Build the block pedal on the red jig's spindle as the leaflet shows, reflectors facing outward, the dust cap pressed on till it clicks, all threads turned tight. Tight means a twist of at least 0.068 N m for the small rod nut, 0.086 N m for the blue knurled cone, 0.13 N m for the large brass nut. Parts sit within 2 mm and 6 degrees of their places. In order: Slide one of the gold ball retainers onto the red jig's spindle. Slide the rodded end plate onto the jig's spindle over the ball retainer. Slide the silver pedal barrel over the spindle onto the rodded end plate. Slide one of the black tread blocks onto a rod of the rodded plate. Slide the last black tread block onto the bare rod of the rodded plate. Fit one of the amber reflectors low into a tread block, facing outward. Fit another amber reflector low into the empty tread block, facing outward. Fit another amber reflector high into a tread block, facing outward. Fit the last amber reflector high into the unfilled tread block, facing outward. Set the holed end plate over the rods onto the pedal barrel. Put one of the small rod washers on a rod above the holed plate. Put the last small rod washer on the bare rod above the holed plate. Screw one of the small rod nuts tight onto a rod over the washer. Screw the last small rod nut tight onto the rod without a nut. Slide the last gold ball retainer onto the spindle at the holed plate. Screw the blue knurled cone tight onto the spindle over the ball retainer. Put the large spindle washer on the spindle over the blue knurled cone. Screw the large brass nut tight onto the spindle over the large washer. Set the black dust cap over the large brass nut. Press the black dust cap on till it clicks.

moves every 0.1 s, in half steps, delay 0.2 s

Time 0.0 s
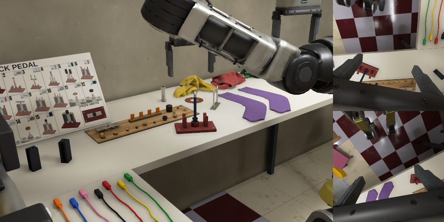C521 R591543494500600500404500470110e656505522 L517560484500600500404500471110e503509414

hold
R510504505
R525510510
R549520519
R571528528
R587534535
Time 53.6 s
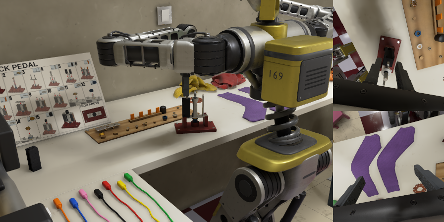C521 R596575595500600500418500443110e666540591 L514594545498600499494501600031e459545501

L408492450502478499500e471492389
L400502444500476500500
L399508443500476500500
L399510443500474500500
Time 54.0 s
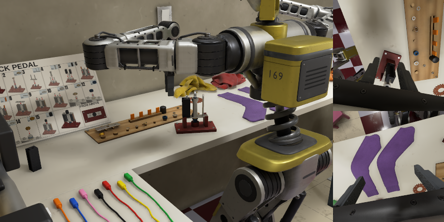C521 R596575595500600500418500443110e666540591 L498592536499600500480500598040e454544484

L397510443500474500500
L397510443500476500500
L398510445500476500500
L398510445498474501500
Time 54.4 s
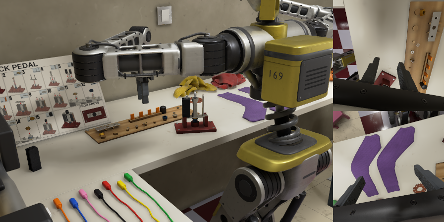C521 R596575595500600500418500443110e666540591 L476594523500600500461500592040e454545458

L397510443499474503500
L399510443501474502500
L399510443500476500500
L397510443500476500500
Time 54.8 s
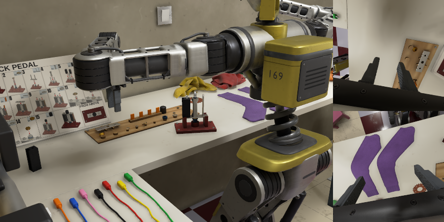C521 R596575595500600500418500443110e666540591 L450596509500600500442500582040e460545438

L398510445501474502500
L398510445501474502500
L398510445498474501500
L400510444498476501500
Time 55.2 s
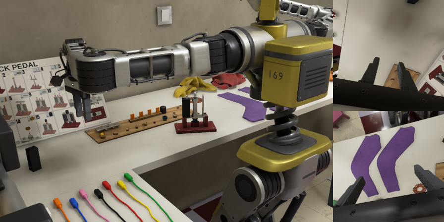C521 R596575595500600500418500443110e666540591 L427598496500600500427500569040e462545433

L400512446501476502500
L403514448501476502500
Re499500498 L419518459501480502500e485500531
L441522470501486502500
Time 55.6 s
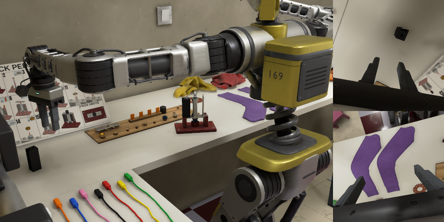C521 R596575595500600500418500443110e666540591 L405601484501600500416501554040e460546438

L467526484499492503500
L490528497
L499518503
hold
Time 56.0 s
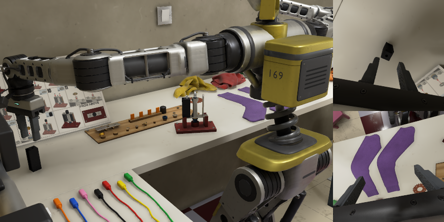C521 R596575595500600500418500443110e666540591 L397607479500600500412500548040e458546442

hold
hold
L501504496500508500500
L501508491500518500500
L502514487500526500500
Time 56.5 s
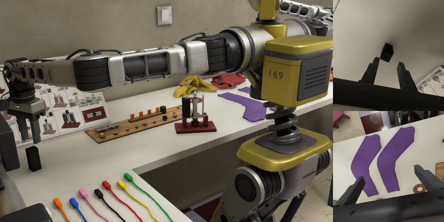C521 R596575595500600500418500443110e666540591 L397608480500600500412500548040e458547442

L502522487500528500500
L501530491500518500500
L501536496
L500532500
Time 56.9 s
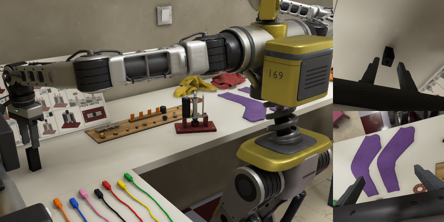C521 R596575595500600500418500443110e666540591 L397612477500600500423500564040e459547440

L500524500
L500512500
L500504500
hold
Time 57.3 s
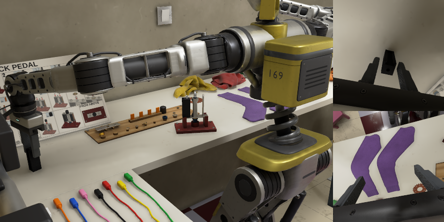C521 R596575595500600500418500443110e666540591 L397618477500600500424500564040e458548441

L500500500500500500474
hold
hold
hold
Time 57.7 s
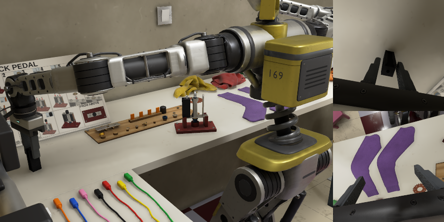C521 R596575595500600500418500443110e666540591 L397618477500600500424500564023e458548441

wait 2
L516494509500492500500
L534488518500484500500
L555480529500474500500
L575476539502464499500
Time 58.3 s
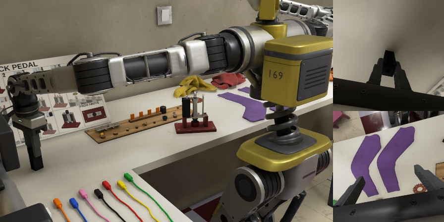C521 R596575595500600500418500443110e666540591 L401617479499600500420500560023e459548439

L588470545501456497500
L594468549499452498500
L597468551499452498500
L597468551500452500500
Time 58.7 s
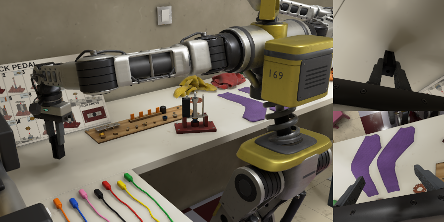C521 R596575595500600500418500443110e666540591 L419611488500600500405500532023e463545432

L597468551502452499500
L597466551501452497500
L597466552501450497500
L597468552499450498500
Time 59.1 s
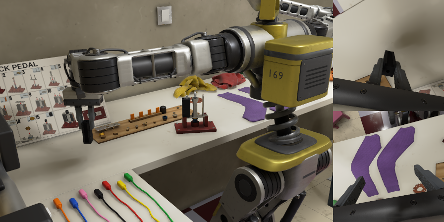C521 R596575595500600500418500443110e666540591 L440603499499600500400499496023e464544431

L597468551499452498500
Re499500498 L597468551499452498500e476500547
L597468551500452500500e472498559
L597468551500452500500e470498570
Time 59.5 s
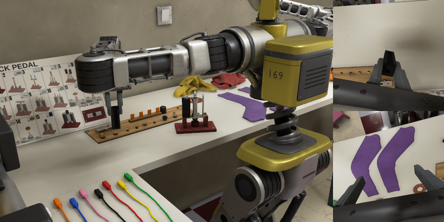C521 R596575595500600500418500443110e666540591 L459597509500600500407500464023e461545436

L597468551501450497500e472496582
L597468551501450497500e476490593
L597468551500452500500e482486604
L597468551500452500500e489482612
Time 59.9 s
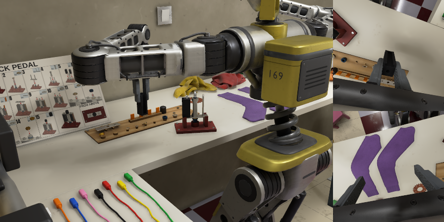C521 R596575595500600500418500443110e665540591 L481590520500600500426500433023e455545451

L597468551500450500500e500478619
L597468551499450498500e513468621
L597468551501450497500
L596470549502450499500
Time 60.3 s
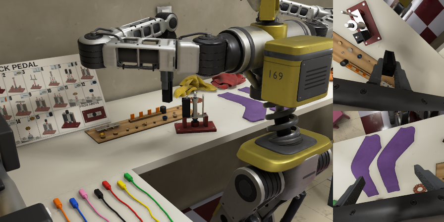C521 R596575595500600500418500443110e665540591 L505582533499600499459499409023e454538483

L594472549502452499500
L589476547500456500500
L570488537500464500500
L550500527502474499500
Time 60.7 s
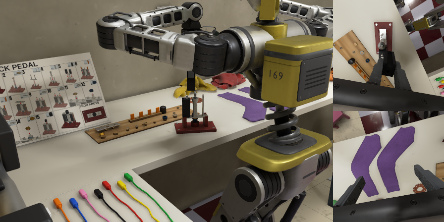C521 R596575595500600500418500443110e665540591 L525576543499600500493500400023e464530507

L526514514501486497500
L508522506
L500516500500498500500
hold
